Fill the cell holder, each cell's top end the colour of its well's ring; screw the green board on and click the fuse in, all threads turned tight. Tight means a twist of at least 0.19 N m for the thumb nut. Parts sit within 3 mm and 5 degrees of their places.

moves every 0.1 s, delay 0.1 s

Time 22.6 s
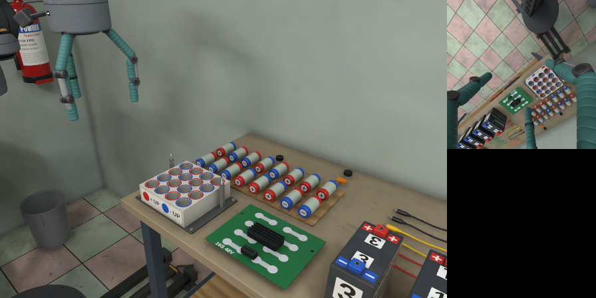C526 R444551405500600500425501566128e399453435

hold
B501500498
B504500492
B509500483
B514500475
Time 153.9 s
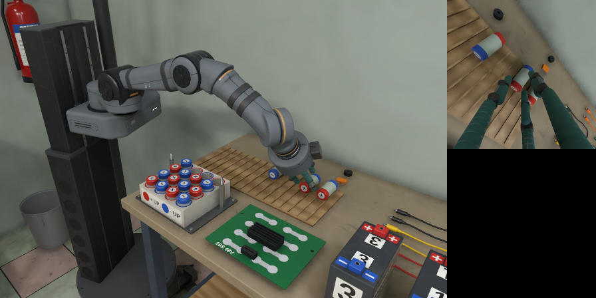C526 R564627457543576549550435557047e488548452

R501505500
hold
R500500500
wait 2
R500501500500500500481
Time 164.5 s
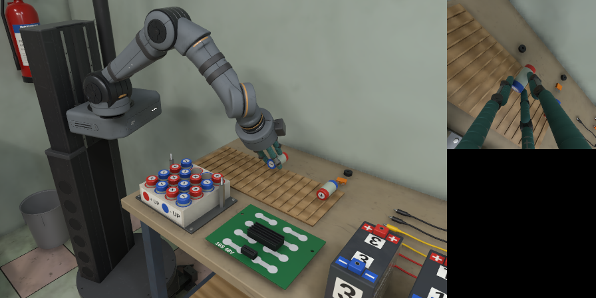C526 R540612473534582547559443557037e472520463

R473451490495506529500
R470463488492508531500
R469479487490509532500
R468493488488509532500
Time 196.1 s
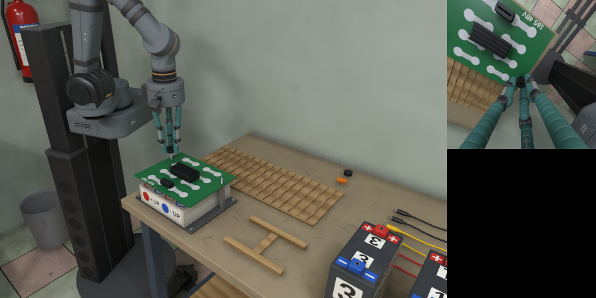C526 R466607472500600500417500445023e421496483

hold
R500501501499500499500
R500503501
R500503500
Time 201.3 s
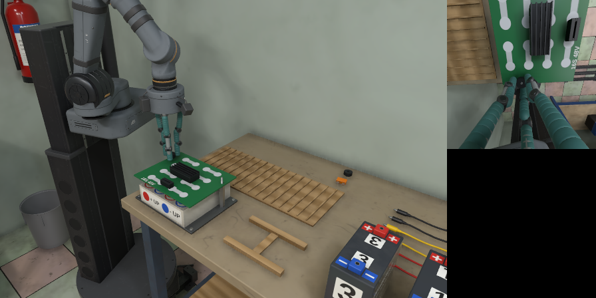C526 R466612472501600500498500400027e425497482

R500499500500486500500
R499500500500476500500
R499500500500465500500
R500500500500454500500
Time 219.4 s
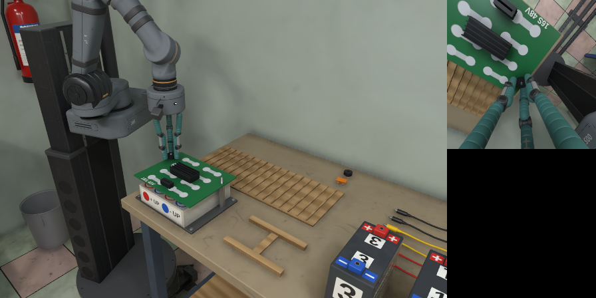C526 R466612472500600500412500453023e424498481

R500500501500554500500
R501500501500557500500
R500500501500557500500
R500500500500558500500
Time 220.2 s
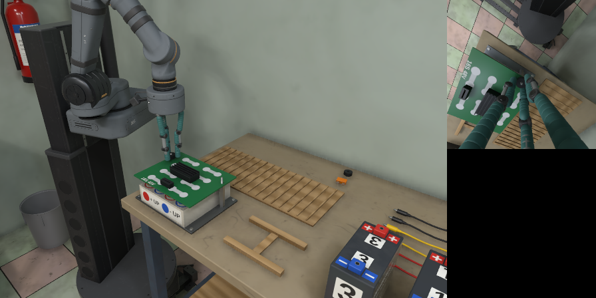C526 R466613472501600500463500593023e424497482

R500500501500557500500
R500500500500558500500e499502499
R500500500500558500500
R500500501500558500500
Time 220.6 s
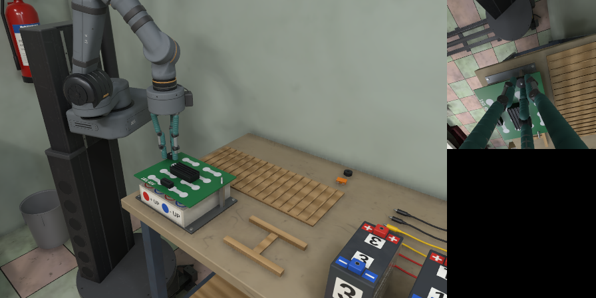C526 R466613472501600500547500588023e424498481

R500500501500558500500
R500500501500558500500
R500500501500558500500
R500500501500558500500
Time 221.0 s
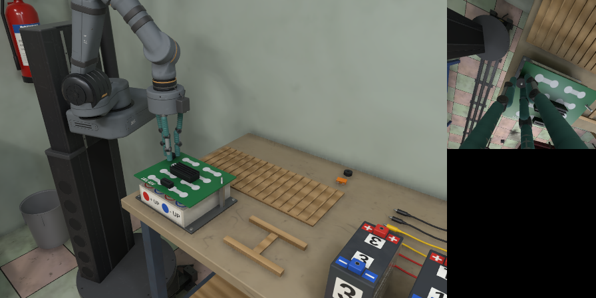C526 R466613472501600500598499521023e425497482

R500500501500557500500
R500500501500557500500
R500500501500558500500e498502499
R500500501500558500500
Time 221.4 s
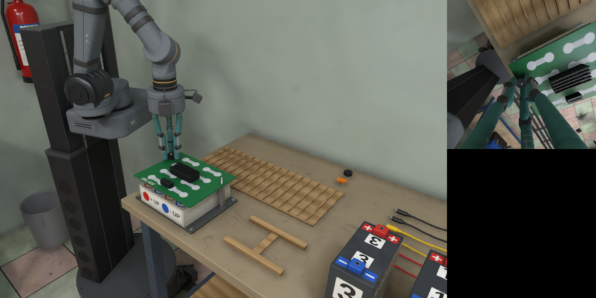C526 R466613472500600500579499439023e424497482

R500500501500556500500
R500500501500549500500
R500500501500540500500
R500500501500527500500
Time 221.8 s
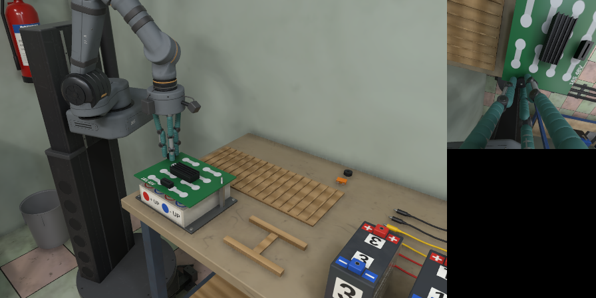C526 R466613472500600500513500401023e425498482

R500500501500516500500
R500500501500508500500
hold
hold
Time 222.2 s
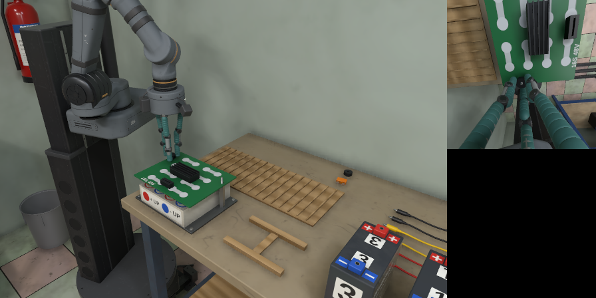C526 R466613472500600500491500400023e425497482

R500500501500497500510
R500500501500495500500
R500500501500491500500
R501500500500486500500
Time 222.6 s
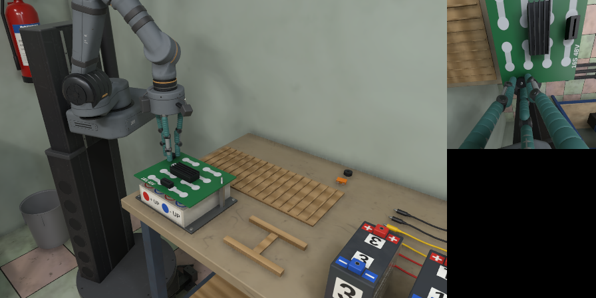C526 R466613472500600500496500400031e425497482

R500500499500475500500
R500499499500464500500
R500499500500454500500
R500500500500447500500
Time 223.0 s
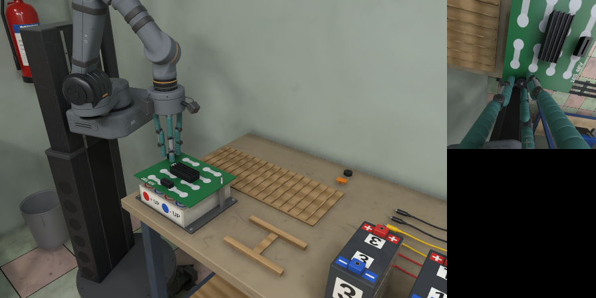C526 R466612472500600500539500408033e425497482

R500501500500443500500
R500500500500442500500
R500500500500442500500
R500500500501442500500
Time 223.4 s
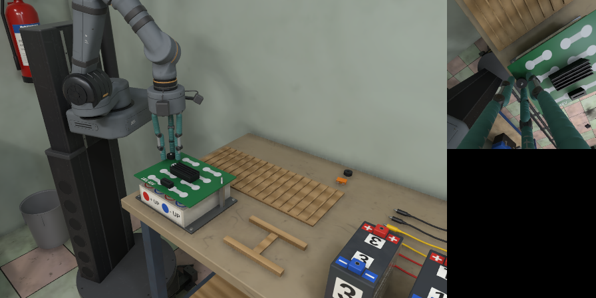C526 R466613472500600499595499469033e425497482

R500500500501442500500
R500500500500442500500
R500500500500442500500
R500500500500442500500
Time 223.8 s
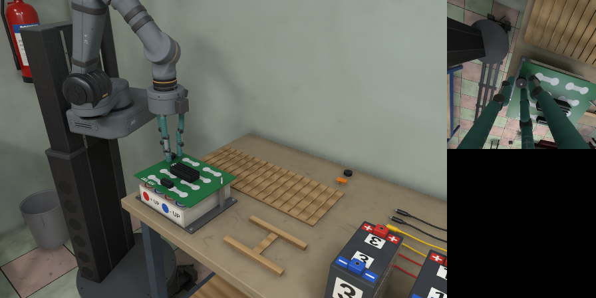C526 R466613472501600500585500553033e425497482

R500500500500442500500
R500500500500442500500
R500500500500442500500
R500500500500442500500
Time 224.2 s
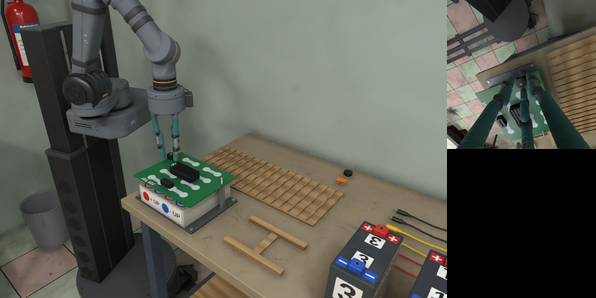C526 R466613472501600500514500599033e425497482

R500500500500443500500
R500500500500443500500
R500500500500442500500
R500500500500442500500
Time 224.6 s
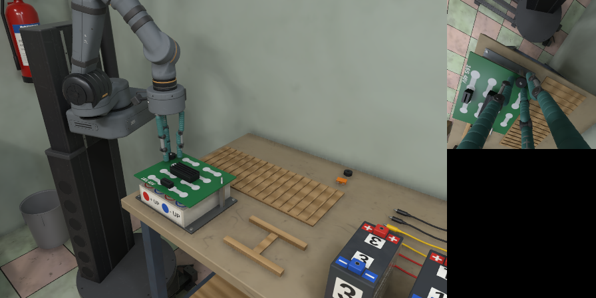C526 R466613472501600500433501574033e424497482

R500500500500442500500
R500500500499442500500
R500500500499442500500
R500500500500444500500
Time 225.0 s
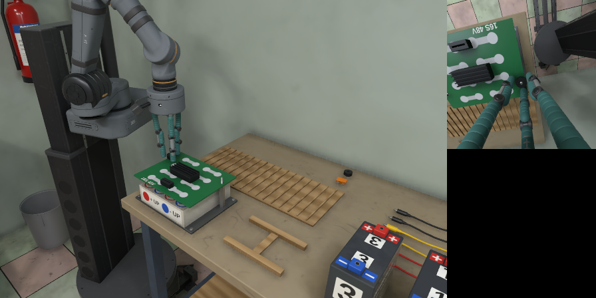C526 R466613472501600500400501496033e424497482

R500500500500451500500
R500500499500460500500
R500500500500473500500
R500500500500484500500
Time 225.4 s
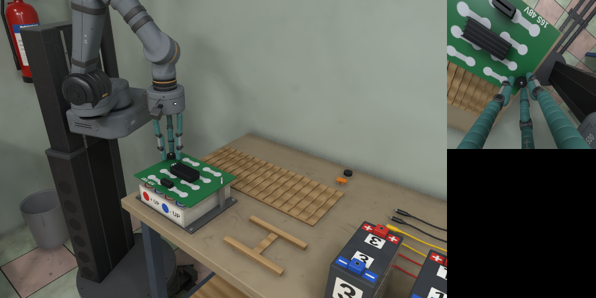C526 R466613472501600500425501434033e425497482

hold
R500500500500498500500
hold
hold
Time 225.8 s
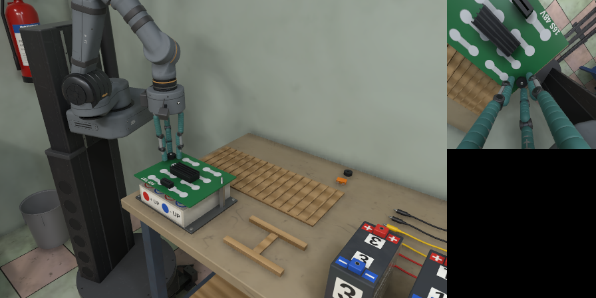C526 R466613472501600500432501427033e425497482

R500500500500502500481
R500500500500505500500
R500500500500509500500
R500500500500514500500
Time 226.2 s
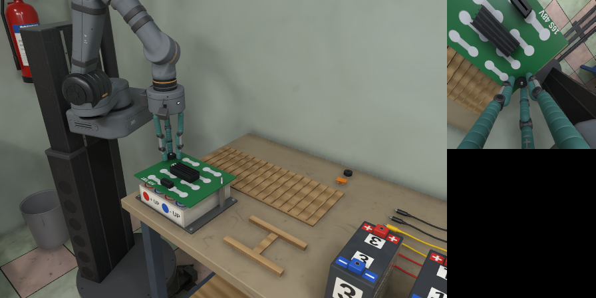C526 R466613472501600500428501431026e425497482

R500500501500524500500e498501500
R500500501500535500500
R500500501500545500500
R500500500500552500500
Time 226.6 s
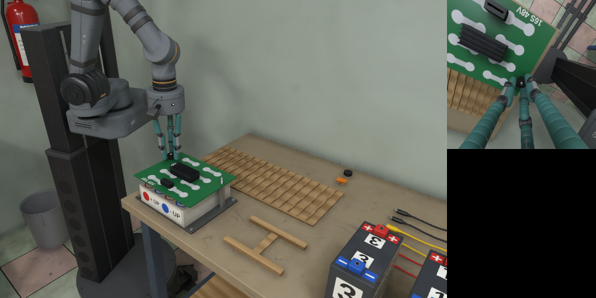C526 R466613472501600500406501467024e424498482

R500500500500554500500
R501500501500554500500
R501500501500555500500
R501500500500555500500e498502499
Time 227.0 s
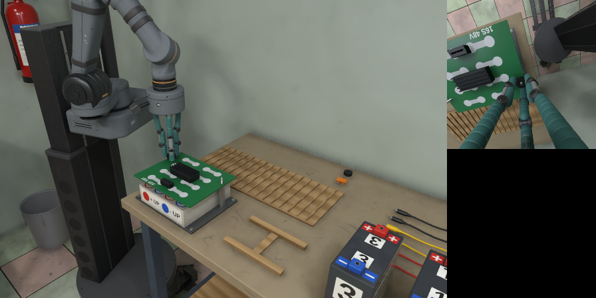C526 R466613472501600500411501546023e425497482

R500500500500554500500
R500500500500555500500
R501500500500555500500
R501500500500555500500
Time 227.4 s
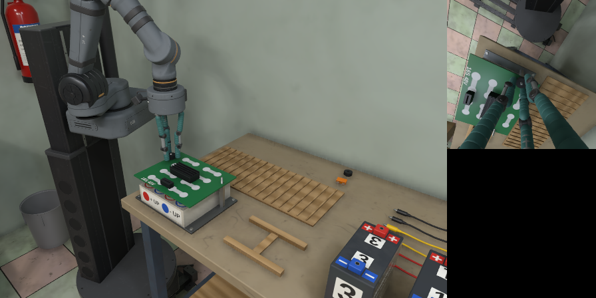C526 R466613472500600499473501596023e424498482

R500500500500554500500
R500500500500555500500
R500500500500555500500
R500500500500555500500
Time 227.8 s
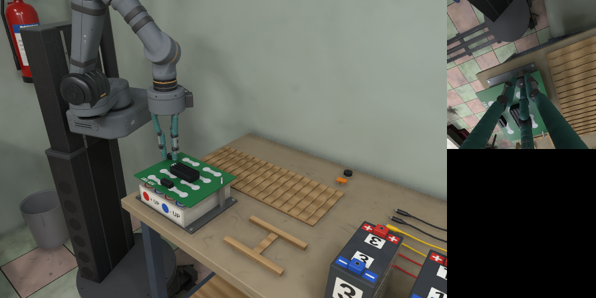C526 R466613472500600500553500585023e425498481

R500500500500554500500
R500500500500555500500
R500500500500556500500
R500499500500556500500
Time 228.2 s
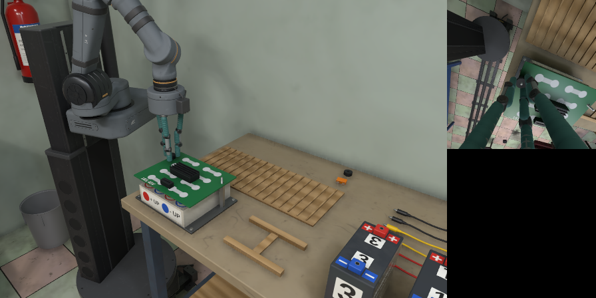C526 R466613472500600500598500520023e425497482

R500499501500556500500e497501500
R500500501500555500500
R500500501500549500500
R500500501500542500500
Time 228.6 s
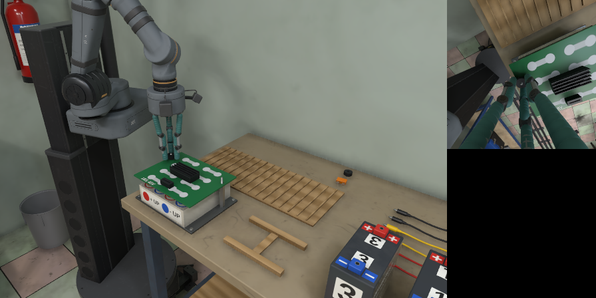C526 R466613472501600500584500445023e425498481

R500500501500531500500
R500500500500518500500
R500499500500508500500
hold
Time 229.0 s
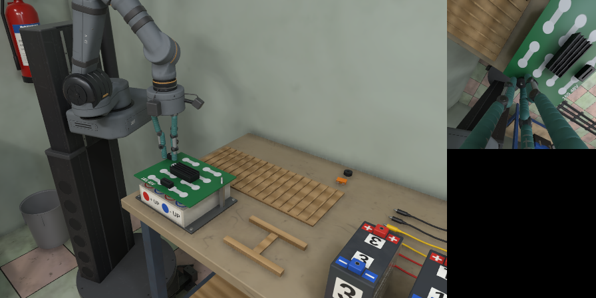C526 R466613472500600500558500418023e425497482

R500499501500502500500
hold
hold
R500499501500503500518
R500499500500505500500
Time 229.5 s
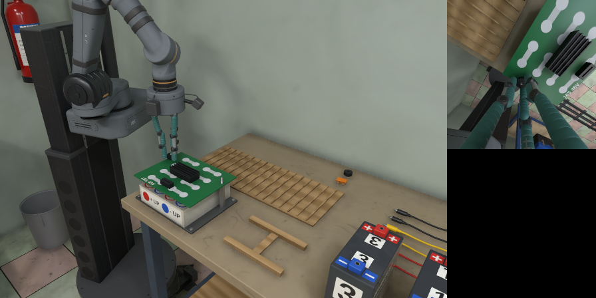C526 R466613472501600500556500417024e425497482

hold
R500499500
R500494500
R502488500
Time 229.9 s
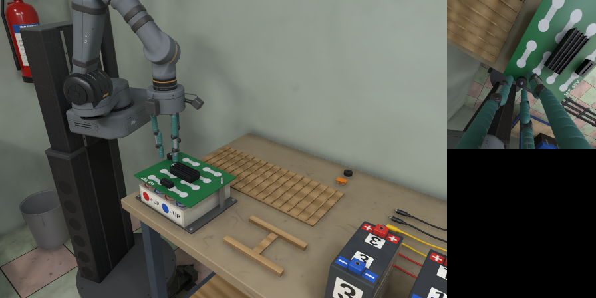C526 R466612472500600500553500415041e424497482

R508481500500498499500
R517478501500496498500
R533485502500492496500
R548494502500489495500
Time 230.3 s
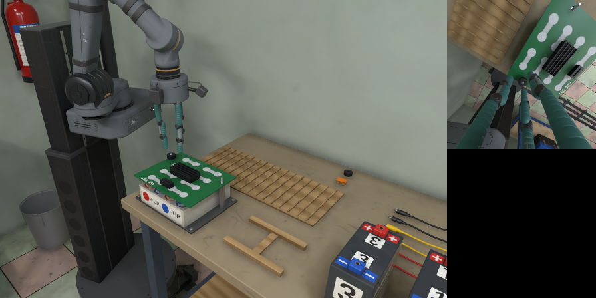C526 R474603472504600500559498419041e423497483

R557499503500487494500
R561500503500486493500
R561500503499486492500
R561500503499486491500
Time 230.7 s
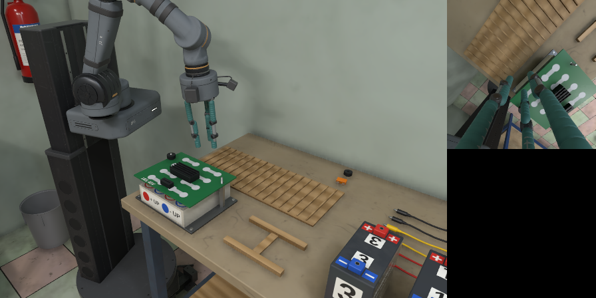C526 R499603474513599502573492433041e440500482

R562500504498485491500e533514498
R562499503498486491500
R561499503498486491500
R562499503497486491500
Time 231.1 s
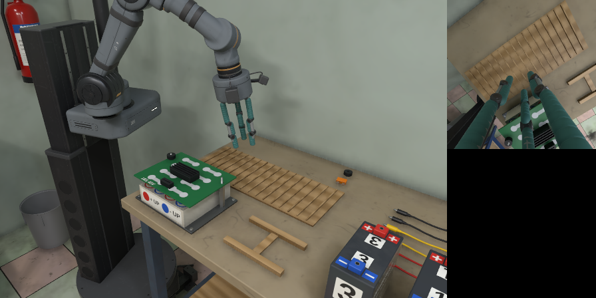C526 R526603475523597503585481450041e456506481

R563500504496486491500
R562499504496486491500
R562499503496486490500
R562500503496487490500
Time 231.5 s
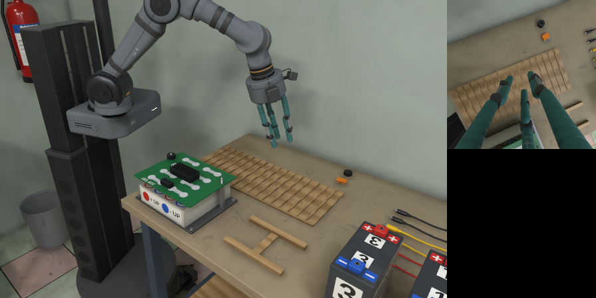C526 R552603477534594504590469470041e473514482

R562504503495487491500
R562510504494487491500
R562518504494487490500
R561525503494487490500
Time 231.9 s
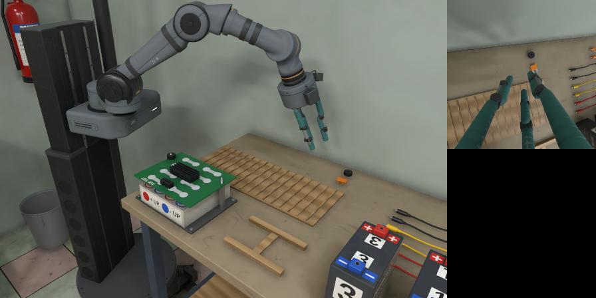C526 R579607479543590505590457491041e490527484

R557530502494488491500
R551532502495490492500
R537530502496493493500
R522525500497496495500e512531501
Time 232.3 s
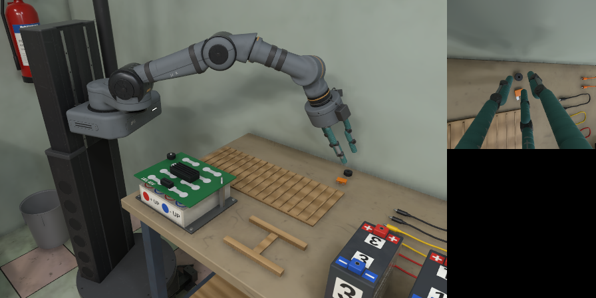C526 R600620481551586506586449508041e505546486

R510515499
R503508499
hold
hold
